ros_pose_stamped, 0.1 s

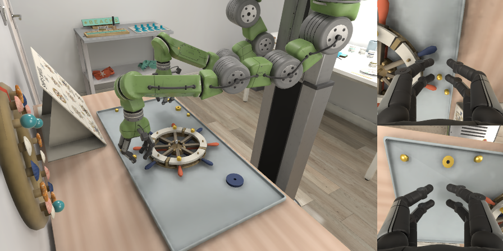R 417 -279 72, 1 1 -100, -13 99 1, 25, tips 18 -21 147, 18 21 147, -18 20 147, -18 -20 147. L 663 25 54, 0 0 -100, 100 -1 0, 24, tips 19 20 146, 18 -20 147, -18 -19 147, -18 19 146. Base. Camera 881 722 630, -43 -72 -54, -87 50 3
right_pose: {position: {x: 0.4167, y: -0.2788, z: 0.0719}, orientation: {x: -0.065, y: 0.998, z: 0.006, w: 0.003}}
right_gripper: {position: 0.0253}
right_thumb: {thumb_x: 0.0182, thumb_y: -0.0207, thumb_z: 0.1467}
right_index: {index_x: 0.0184, index_y: 0.0206, index_z: 0.1467}
right_middle: {middle_x: -0.0184, middle_y: 0.0201, middle_z: 0.1466}
right_ring: {ring_x: -0.0184, ring_y: -0.0203, ring_z: 0.1469}
left_pose: {position: {x: 0.6625, y: 0.0252, z: 0.0545}, orientation: {x: -0.711, y: -0.703, z: 0.000, w: 0.001}}
left_gripper: {position: 0.0238}
left_thumb: {thumb_x: 0.0187, thumb_y: 0.0200, thumb_z: 0.1465}
left_index: {index_x: 0.0184, index_y: -0.0198, index_z: 0.1469}
left_middle: {middle_x: -0.0184, middle_y: -0.0191, middle_z: 0.1465}
left_ring: {ring_x: -0.0184, ring_y: 0.0190, ring_z: 0.1462}
base: {forward: 0.0000, left: 0.0000, turn_left: 0.000}

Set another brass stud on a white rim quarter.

right_pose: {position: {x: 0.3907, y: -0.3370, z: 0.0682}, orientation: {x: -0.021, y: 1.000, z: 0.002, w: 0.003}}
right_gripper: {position: 0.0249}
right_thumb: {thumb_x: 0.0182, thumb_y: -0.0206, thumb_z: 0.1467}
right_middle: {middle_x: -0.0184, middle_y: 0.0202, middle_z: 0.1466}
right_ring: {ring_x: -0.0184, ring_y: -0.0204, ring_z: 0.1468}
left_pose: {position: {x: 0.6620, y: 0.0070, z: 0.0545}, orientation: {x: -0.711, y: -0.703, z: 0.000, w: 0.001}}
left_gripper: {position: 0.0239}
left_index: {index_x: 0.0184, index_y: -0.0197, index_z: 0.1469}
left_middle: {middle_x: -0.0184, middle_y: -0.0184, middle_z: 0.1463}
left_ring: {ring_x: -0.0184, ring_y: 0.0191, ring_z: 0.1461}
base: {forward: -0.0001, left: 0.0000, turn_left: 0.000}
